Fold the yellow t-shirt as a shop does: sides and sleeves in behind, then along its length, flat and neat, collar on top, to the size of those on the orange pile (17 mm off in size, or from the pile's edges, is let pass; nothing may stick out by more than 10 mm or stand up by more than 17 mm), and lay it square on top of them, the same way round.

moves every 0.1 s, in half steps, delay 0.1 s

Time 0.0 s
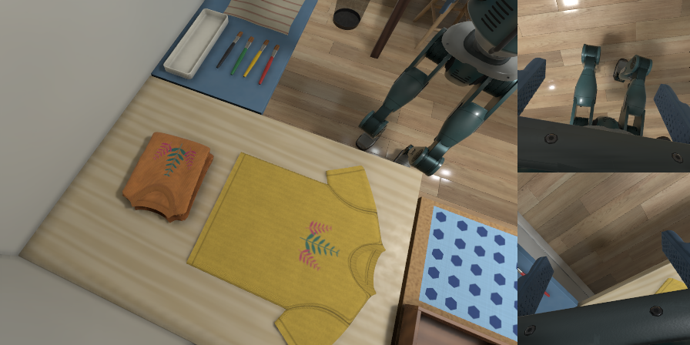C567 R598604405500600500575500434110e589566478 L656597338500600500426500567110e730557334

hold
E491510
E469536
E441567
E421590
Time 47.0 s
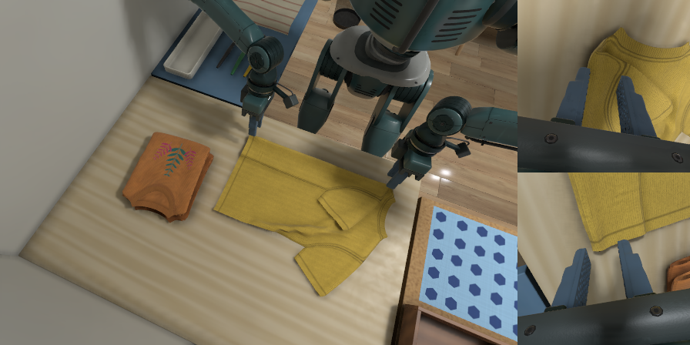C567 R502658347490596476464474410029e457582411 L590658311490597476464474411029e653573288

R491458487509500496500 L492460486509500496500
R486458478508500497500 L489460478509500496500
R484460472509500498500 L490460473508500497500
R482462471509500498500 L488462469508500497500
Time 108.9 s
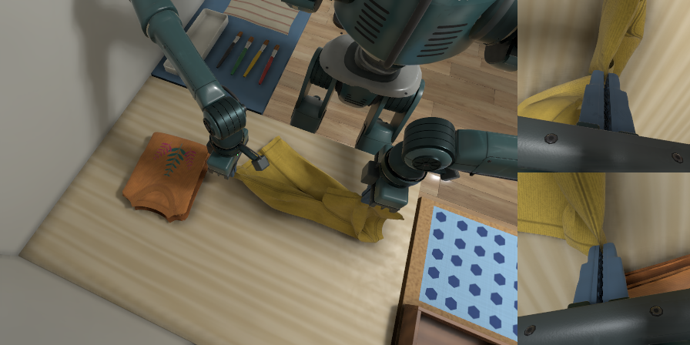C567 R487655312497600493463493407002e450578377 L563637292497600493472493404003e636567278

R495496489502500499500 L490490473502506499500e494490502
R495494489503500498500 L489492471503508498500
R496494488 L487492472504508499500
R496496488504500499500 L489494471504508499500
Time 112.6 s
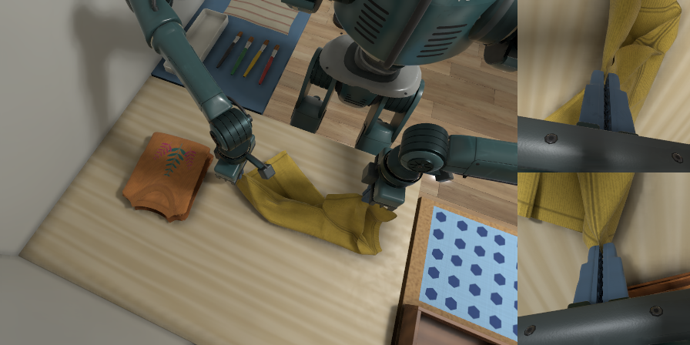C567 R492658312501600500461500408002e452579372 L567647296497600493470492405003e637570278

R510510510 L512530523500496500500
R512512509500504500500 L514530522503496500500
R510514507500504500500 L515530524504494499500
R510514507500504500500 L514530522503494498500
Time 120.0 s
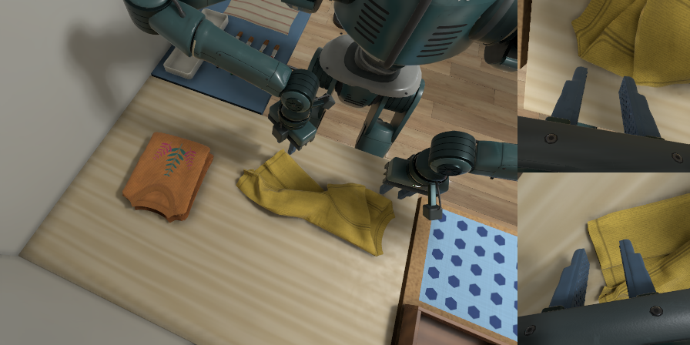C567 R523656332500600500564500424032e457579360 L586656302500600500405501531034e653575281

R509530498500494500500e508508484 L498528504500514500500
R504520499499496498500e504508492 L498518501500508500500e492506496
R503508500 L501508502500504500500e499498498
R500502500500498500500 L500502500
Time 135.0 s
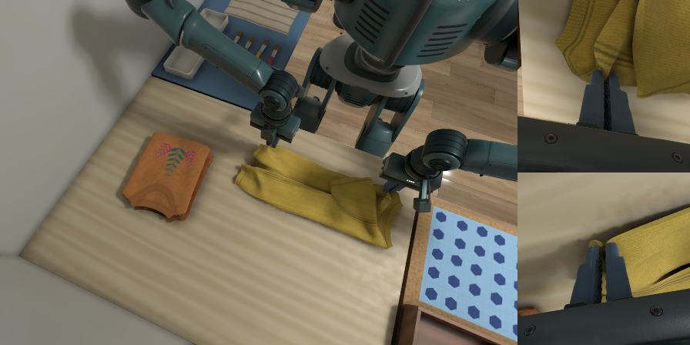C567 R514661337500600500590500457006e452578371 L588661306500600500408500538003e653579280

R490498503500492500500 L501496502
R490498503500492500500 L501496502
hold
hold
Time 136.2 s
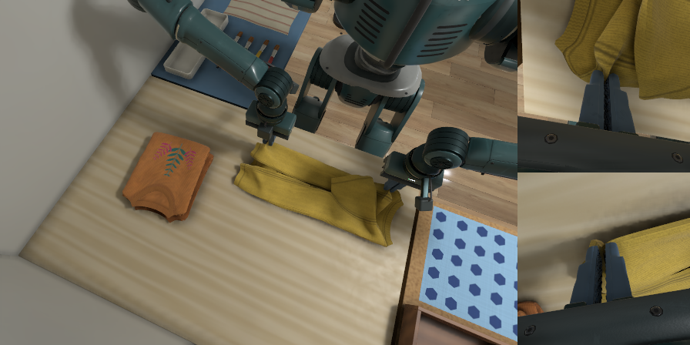C567 R511660338500600500593500462006e451578374 L588660307500600500407500537003e653578280

R500510507 L504510505
R500510507 L504510505
R502510506 L502510506
R502508506 L502510506
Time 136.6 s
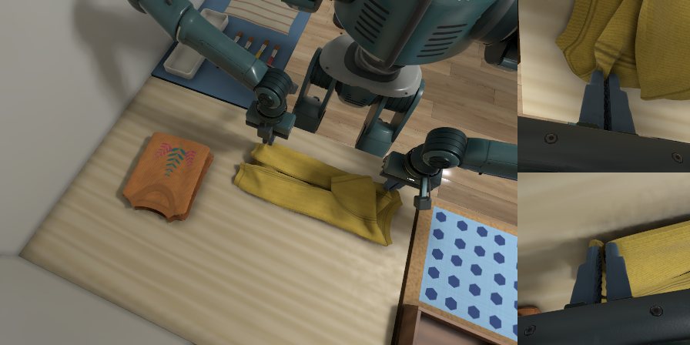C567 R511662339500600500593500463006e451579374 L589662307500600500407500537003e653579280

R501508504 L504510505
R499510506 L504510505
R499510506e501502494 L504510505
R502510506500498500500e502500493 L502510506
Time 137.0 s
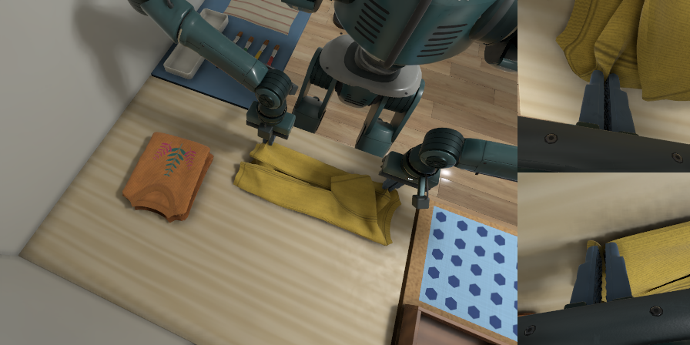C567 R511664340500600500593500462006e451580375 L590664309500600500407500537003e653581280

R501510504 L504510505
R501510504 L504510505502500499500
R501510504 L502510503
R501512504 L502512503
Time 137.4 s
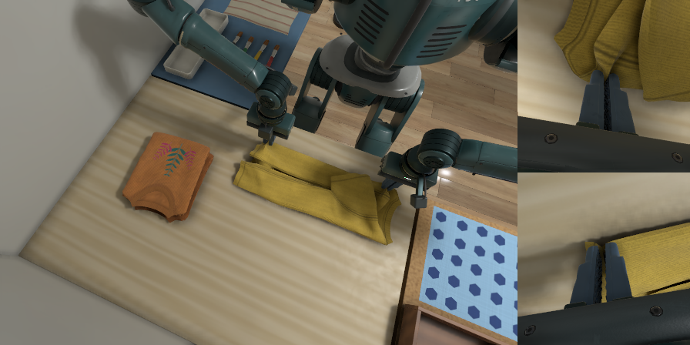C567 R512666341500600500593500463006e451580374 L590666310500600500407500537003e653583280

R501512504 L502512503
R501510504 L502510503
R501510504 L502510503
R500510503 L502510503
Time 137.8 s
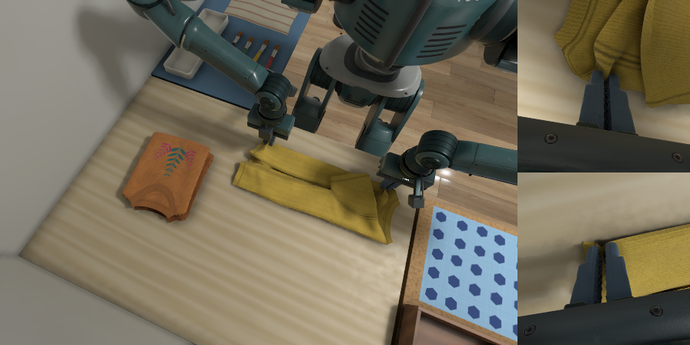C567 R512669342500600500593500463006e451582374 L591669310501600500407500537003e653584280

R500508503 L501510502
R500506503
hold
hold
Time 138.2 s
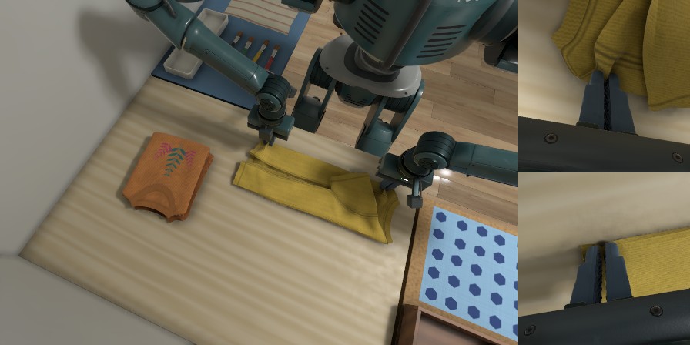C567 R512670343500600500593500463006e451583374 L591670311501600500407500537003e652585280

hold
R500504500 L500504500
R500506500501502502504 L502506499498500501510
R498504501 L503504500498500501506
R498500501500500500504 L504502499e500494500
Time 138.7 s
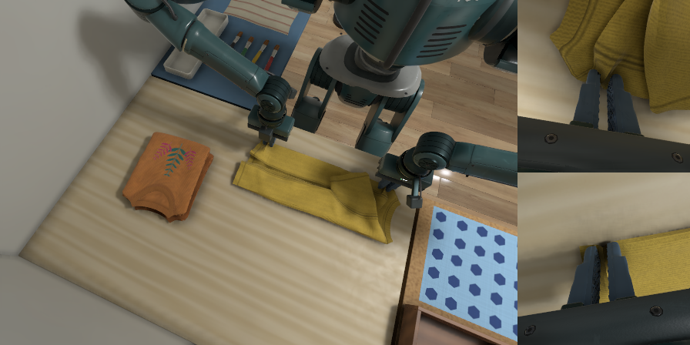C567 R512671343500600500593501462010e452583373 L591671311500600500407500537013e652586280

R496500501
R496500501500500500504 L503502498500500500507
R496500501 L505500496
R497500502500500500503e498510511 L506500498500500500506
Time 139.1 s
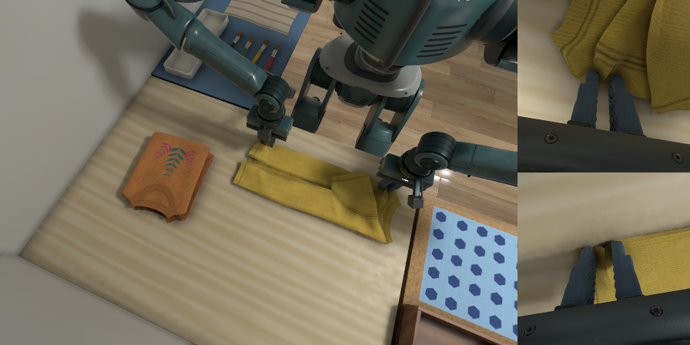C567 R511671343500600500593500463017e451583374 L592671311500600500407500537015e653585280

Re499508508
R497502502500500500503 L502502499500500500504
R496502501 L503502498
R496500501500500500504 L506500498500500500504
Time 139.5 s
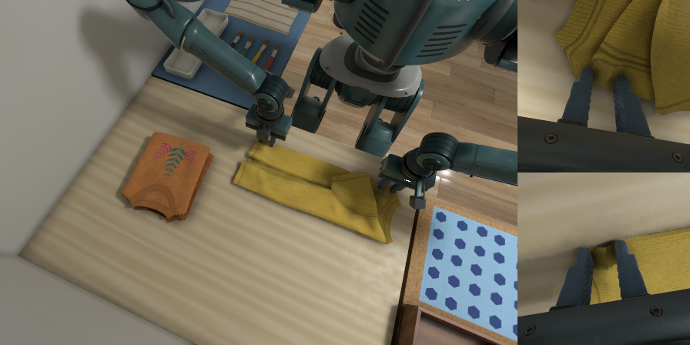C567 R510671343500600500593500463023e451584376 L592671310500600500407500537022e654585281

R496500501 L506500498
R497500502500500500503 L504502499500500500503
R497500502 L504502499
R497500502500500500504 L504500499502500499504
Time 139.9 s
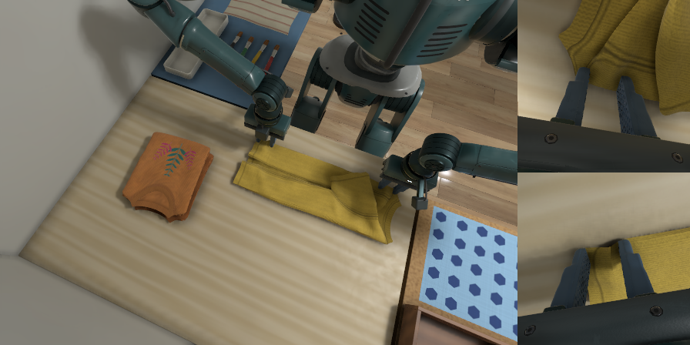C567 R510671344500600500593500463030e451584377 L593671310500600500407500537029e655585281

R496500501 L505500496
L503502498500500500500
R498500501
hold
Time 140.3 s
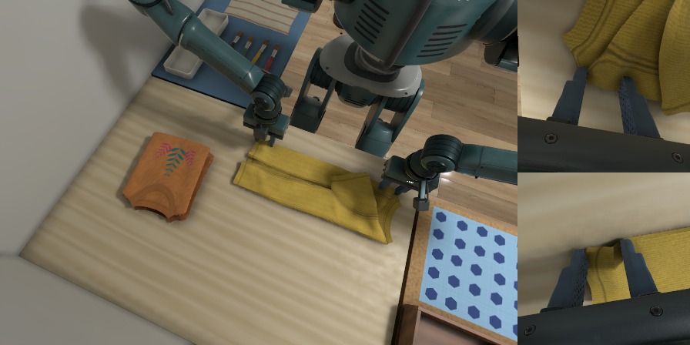C567 R509671344500600500593500463034e450584378 L594671310500600500407500537033e656584281

hold
hold
R500488500 L502488499
R499474498500502500500 L502474499500498500500
R499460498 L499460498500496500500
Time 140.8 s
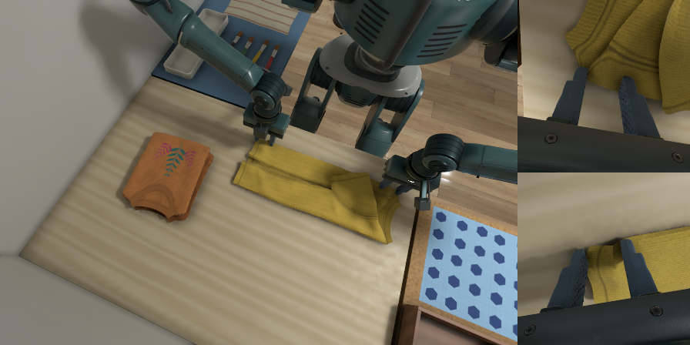C567 R509669344500600500593500462034e450583378 L594669309500600500407500537033e657584282

R499452498500504500500 L498450497500494500500
R498452497500506500500 L499450496500490500500
R496458498500510500500 L499456496500484500500
R493462498500512500500 L498460491502478499500
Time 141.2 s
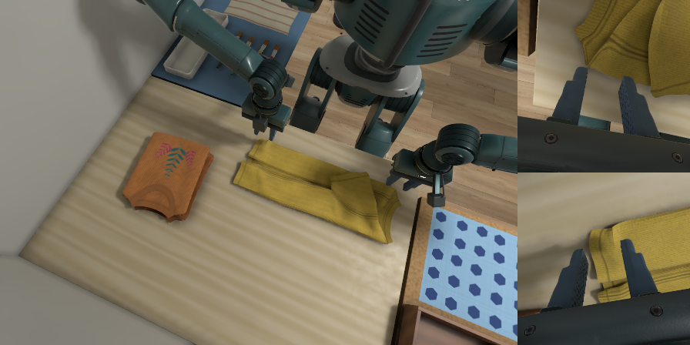C567 R508660344500600500591500459034e449579382 L594660309500600500405500531033e659579282

R489464498500512500500 L498462487500476500500
R484466499500512500500 L499464481500474500500
R480468500500512500500 L502466479500472500500
R477470502500512500500 L500466473500472500500
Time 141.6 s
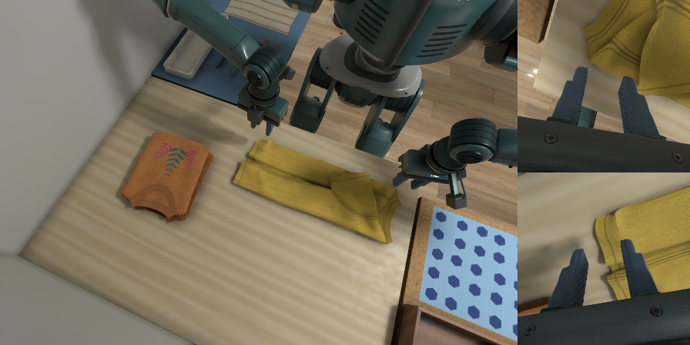C567 R506653343500600500588500452034e448576387 L594652306500600500401500516033e662575284

R472472503500514500500 L500468470499472498497
R468474504501514502500 L498470467499474498500
R464478504501512502500 L498474464500474500500e508482507
R461480504500512500500 L499476458500472500500
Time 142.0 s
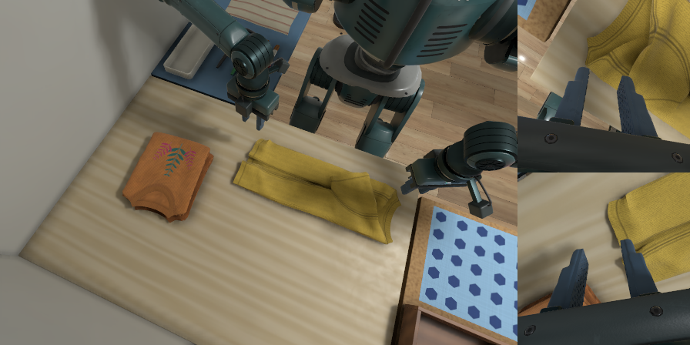C567 R499646344499600500582500443034e448575395 L594645299500600500400500493030e665572285

R459484505500512500500 L501480457500474500500
R462488506500512500500 L499484458500476500500
R468494504500510500500 L500490463500480500500
R475496503500508500500 L500494473500486500500
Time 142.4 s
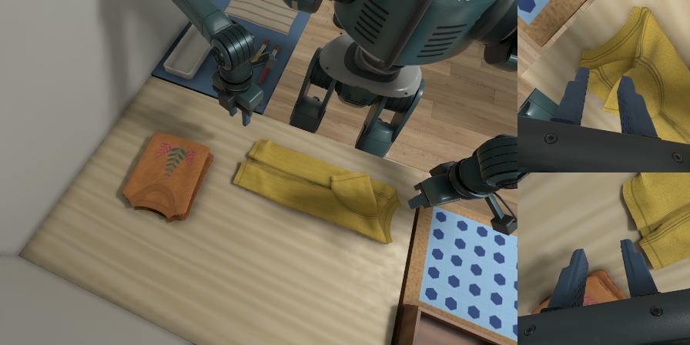C567 R491643345500600500577500436034e448576405 L594641290500600500403500475030e667569287

R481498501 L501496482500490500500
L500498490
R497500500
hold
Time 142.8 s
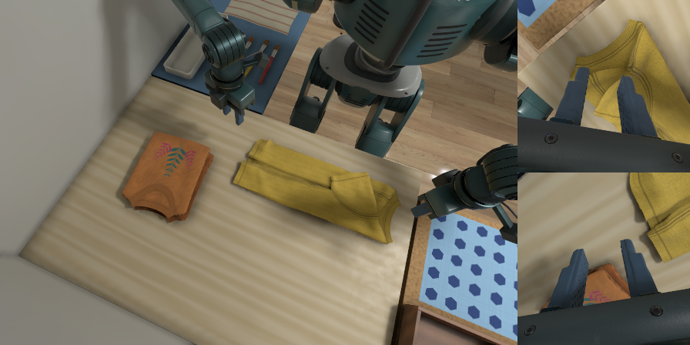C567 R488642345500600500575500434034e448577409 L594640287500600501405500469030e668569287

hold
B499500495
B496500482
B493499464
B490499448
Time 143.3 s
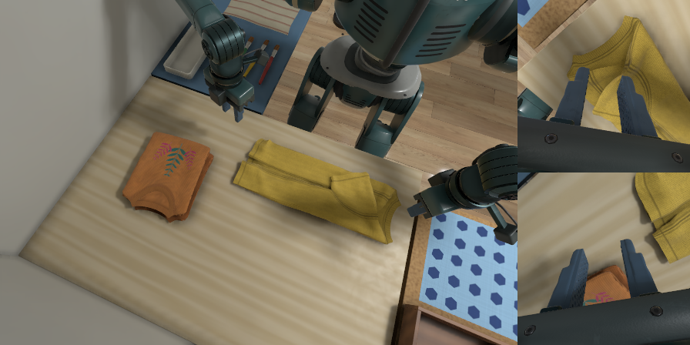C567 R487642349500600500573500431034e449577412 L591640287500600501404500472030e666569286

B488499440
B488499440
B489499446
B492499459
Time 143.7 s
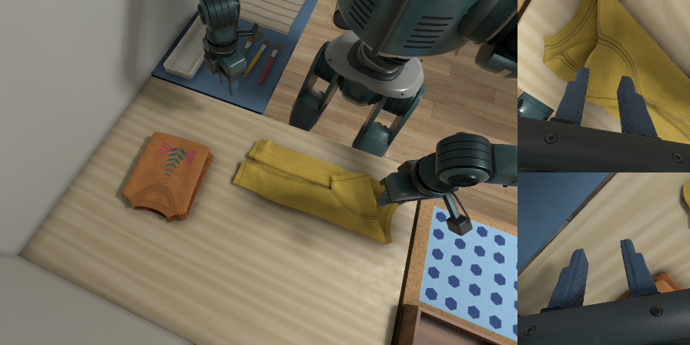C567 R483642371500600500560500420034e456577438 L575640292500600500401500489030e649569278

B496500478
hold
hold
hold
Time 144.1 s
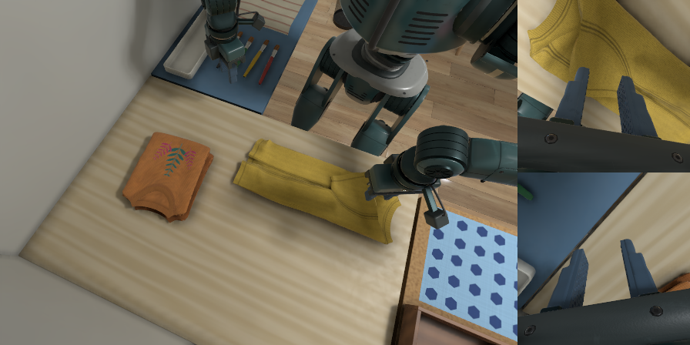C567 R483642379500600500555500417034e462577450 L570640294500600500400500495030e641569275

hold
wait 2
E503502
E517511
E537524
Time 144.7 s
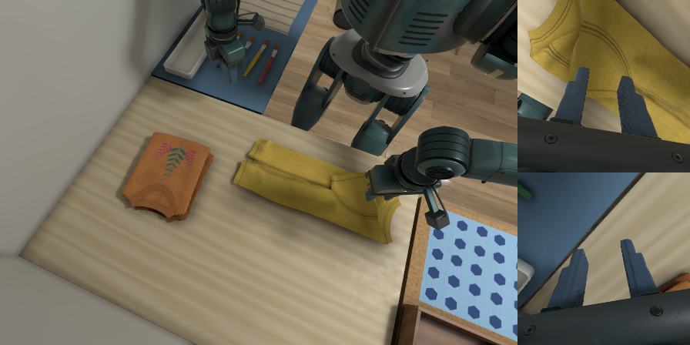C567 R483642378500600500555500417034e461577450 L570640294500600500400500495030e641569275

E549531
E541526
hold
hold
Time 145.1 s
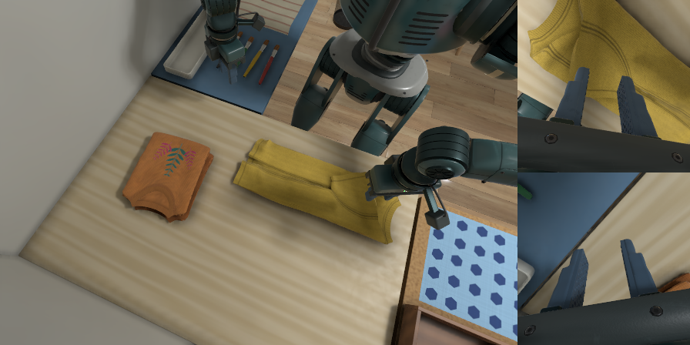C567 R483642378500600500555500417034e461577450 L570640294500600500400500495030e641569275

hold
hold
hold
hold
L497506497500506500504
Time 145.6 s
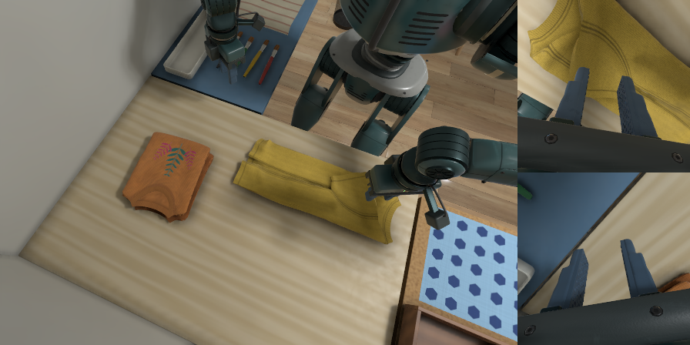C567 R483642378500600500555500417034e461577450 L570640294500600500400500495030e641569275

L492514494500512500512
L487524490500518500500
L485532489500524500510
L487536487500526500500
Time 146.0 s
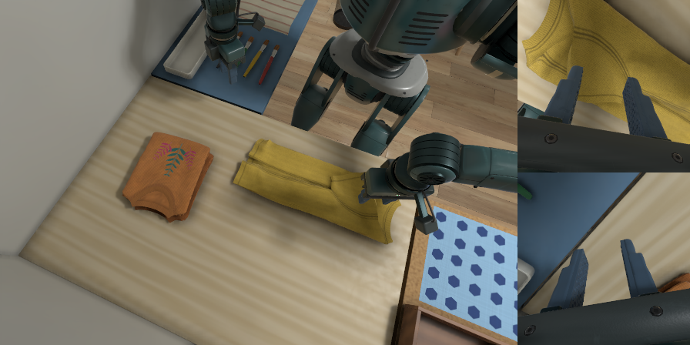C567 R483642378500600500555500417034e461577450 L568644293500600500400500505046e639570275

L488538489500526500508
L490540491498526501500
L491542492498526501500
L494544492500522500500
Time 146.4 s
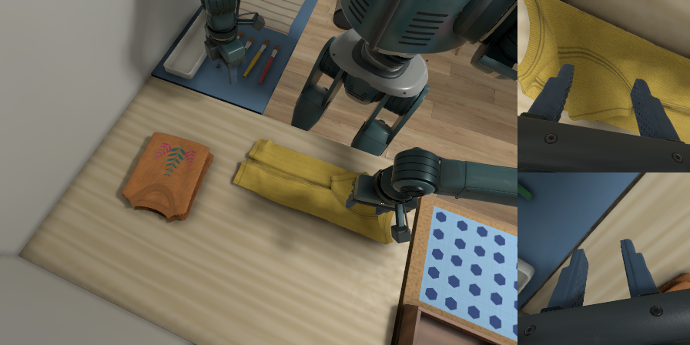C567 R483642378500600500555500417034e461577450 L566652291500600500403500524058e636574274

L495546494500516500500
L496544495500510500500
L495538497500508500500
L497528497e490508498
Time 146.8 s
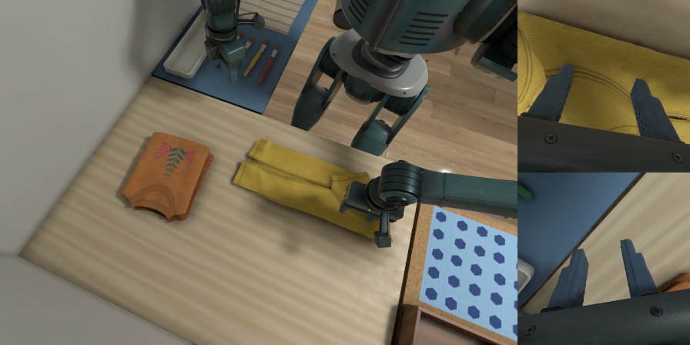C567 R483642378500600500555500417034e461577450 L565661289500600500406500535058e633579273

L499518498498504501500e494502499
L500510500
hold
L500500500
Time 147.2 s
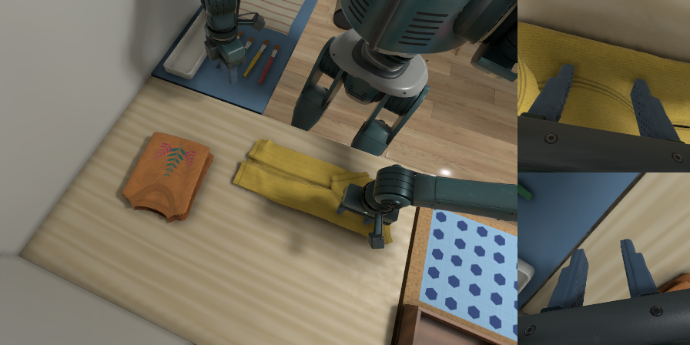C567 R483643378500600500555500417034e461577450 L564665289500600499407500537058e631580273

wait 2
L500504500
L500510500
L502512499502500499500
L502512499
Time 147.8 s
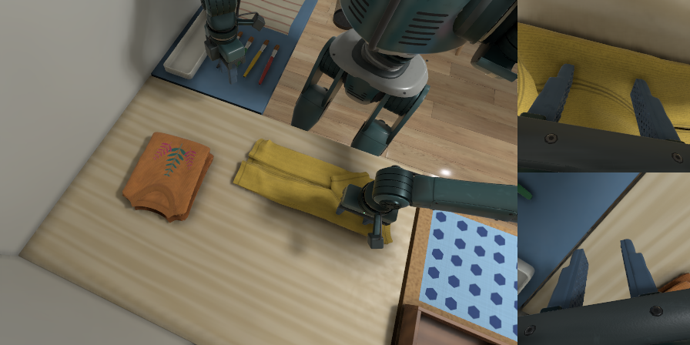C567 R483642378500600500555500417034e461577450 L564666289500600500407500537058e631580273

L500512500
L500512500
L500510500
L500510500
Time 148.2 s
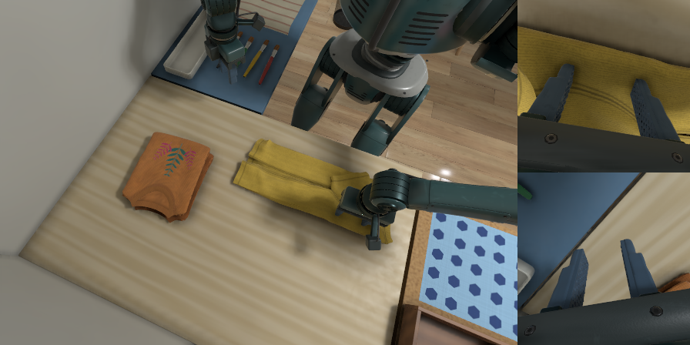C567 R483642378500600500555500417034e461577450 L564669289500600500407500537058e630582273

L500512500
L500512500
hold
L500498500
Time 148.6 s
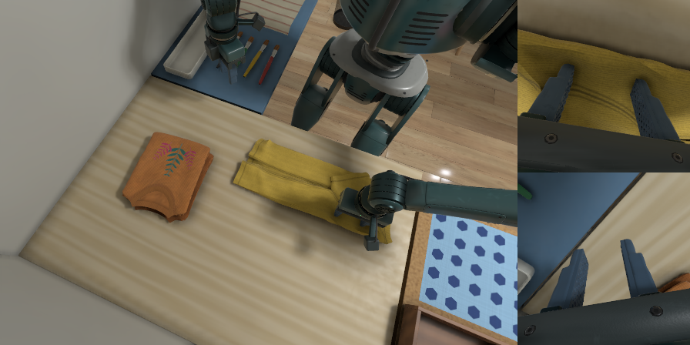C567 R483642378500600500555500417034e461577450 L564671289500600500407500537058e630583273

hold
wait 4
L500500497
L498500494
L497502490
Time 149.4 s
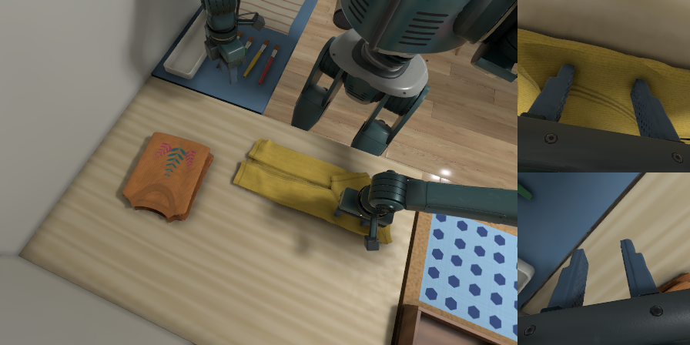C567 R483642378500600500555500417034e461577450 L564670289500600500407500537058e630583273

L495502491
L496500493
L498500491500498500500
L498500491
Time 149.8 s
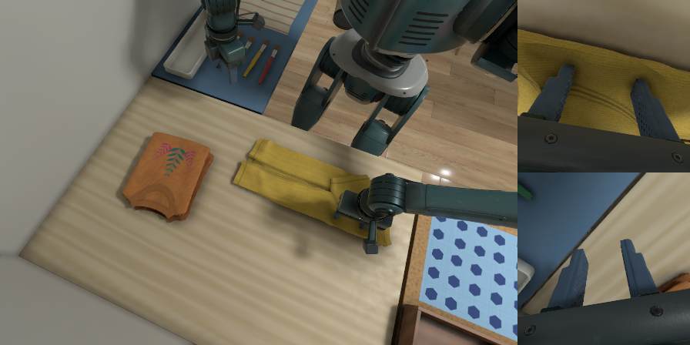C567 R483642378500600500555500417034e461577450 L563670287500600500407500537058e630583273

L496502493
L496502493
L496500493
L498500494
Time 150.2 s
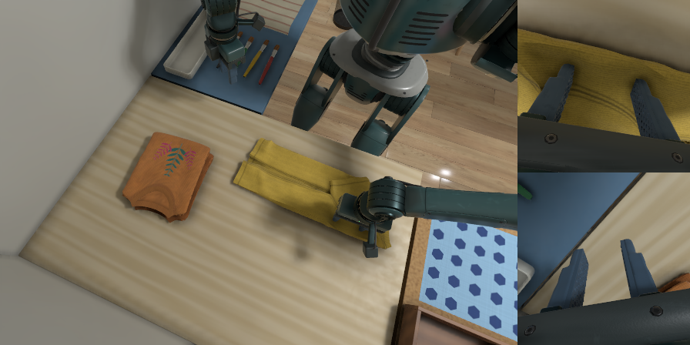C567 R483642378500600500555500417034e461577450 L563670286500600500407500536058e629583273

hold
hold
hold
hold
R500500497500506500500 L500494500
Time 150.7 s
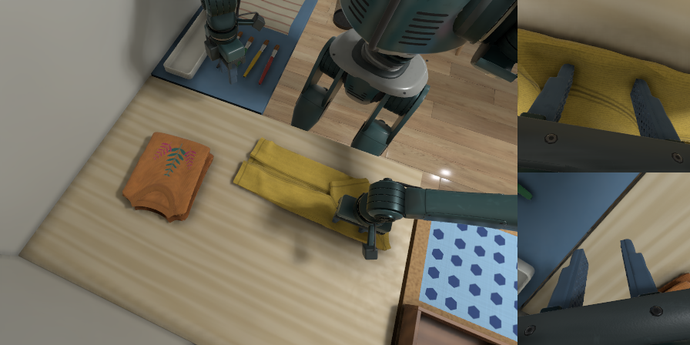C567 R483642378500600500555500417034e461577450 L563670285500600500407500536058e629583273

R503500495500514500500 L500486500500500500497
R505500493500522500500 L500476500
R505500491500526500500 L499468498
R507500489500530500500 L497466500
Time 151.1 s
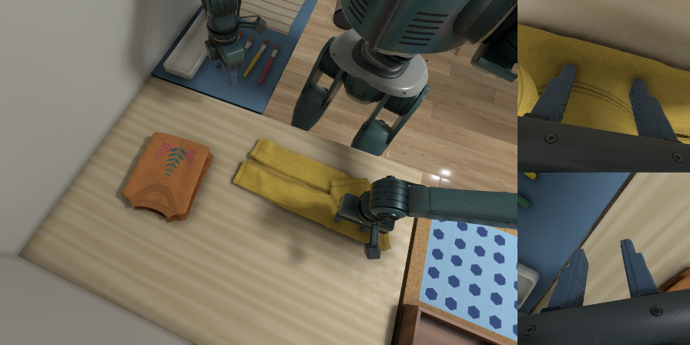C567 R484642377500600500545500411034e461577448 L563666285500600500407500536055e630582273

R507500489500530500500 L497470500500502500500
R507500489500530500500 L498474501
R508500488499530498500 L498478501501500502497
R507500486497530500500 L493480501503500500500
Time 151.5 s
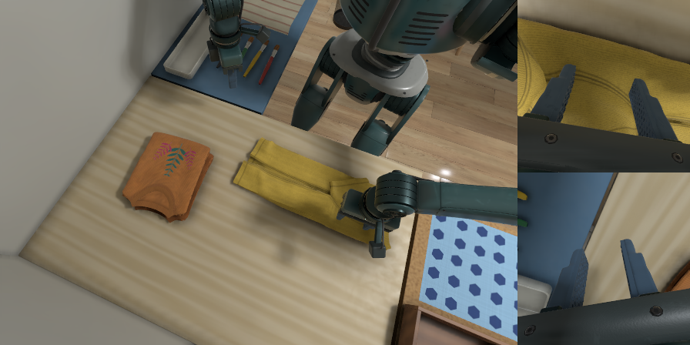C567 R485642375500600500524500403034e459576445 L562660285500600500407500537055e631579273

R507500486497530500500 L491480502504500499500
R507500486496530498500 L488480502503500497500
R510500487496530498500 L487482500503500497500
R510500487497530500500 L483482501504500499500
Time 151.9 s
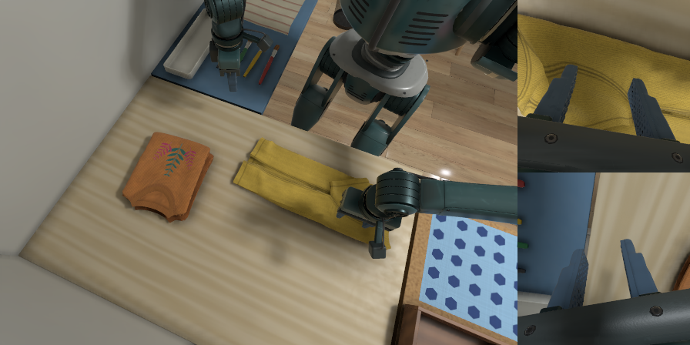C567 R487642372501600497502497400034e459576443 L560656285501600503407500537052e631577273

R508500485497530500500 L481482503504500499497
R508500485496530498500e497492487 L480482501504500499500
R507500486496530498500 L476482502504500499500
R508500485494530499500 L473484502504500499500
